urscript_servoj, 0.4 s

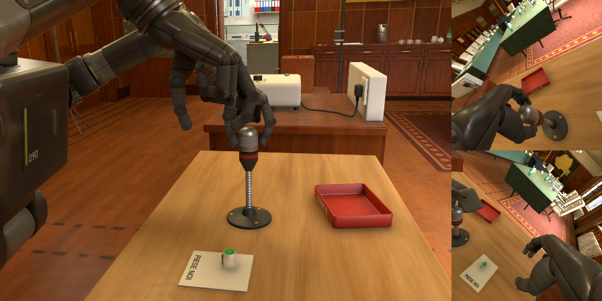R joints 129 60 -82 116 -93 93 -124, 459 -243 1073, 0 0 -100, 100 0 0, 50, tips 15 15 124, 24 79 125, 6 79 125, -10 40 66, -21 39 60. L joints 126 15 -99 99 78 -87 96, 519 -1 977, 0 0 -100, -98 -21 0, 40, tips 15 -19 124, 24 -74 126, 7 -74 126, -10 -40 66, -21 -39 60. Torso joints 182. Base. Camera 486 -734 1187, -2 95 -30, 100 1 -3
servoj([2.2467, 1.0407, -1.4259, 2.0239, -1.6181, 1.6276, -2.1651]) # right
rq_move(123) # right
set_thumb([0.015, 0.015, 0.124]) # right
set_index([0.024, 0.079, 0.125]) # right
set_middle([0.006, 0.079, 0.125]) # right
set_ring([-0.010, 0.040, 0.066]) # right
set_little([-0.021, 0.039, 0.060]) # right
servoj([2.1990, 0.2601, -1.7338, 1.7311, 1.3614, -1.5205, 1.6682]) # left
rq_move(150) # left
set_thumb([0.015, -0.019, 0.124]) # left
set_index([0.024, -0.074, 0.126]) # left
set_middle([0.007, -0.074, 0.126]) # left
set_ring([-0.010, -0.040, 0.066]) # left
set_little([-0.021, -0.039, 0.060]) # left
set_torso([0.182])
set_base([0.000, 0.000, 0.0000])

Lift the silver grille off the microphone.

servoj([2.2456, 1.0426, -1.4264, 2.0239, -1.6187, 1.6265, -2.1669]) # right
set_index([0.024, 0.080, 0.125]) # right
set_ring([-0.011, 0.040, 0.066]) # right
set_little([-0.021, 0.038, 0.060]) # right
servoj([2.0619, 0.4888, -1.6107, 1.7631, 1.4867, -1.1078, 0.6876]) # left
rq_move(148) # left
set_little([-0.021, -0.039, 0.059]) # left
set_base([0.000, 0.000, 0.0002])
